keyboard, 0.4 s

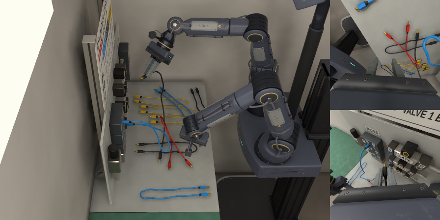R -69 1075 1294, -53 71 -47, -64 3 77, 13. L 131 1307 1117, 10 91 41, -93 -6 36, 39. Base. Camera 1466, 0 71 71, 100 0 0

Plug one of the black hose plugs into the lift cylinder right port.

R> a1 r46 w3 i2 e5 j2 x13 L> a3 f9 w14 i2 q2 l2
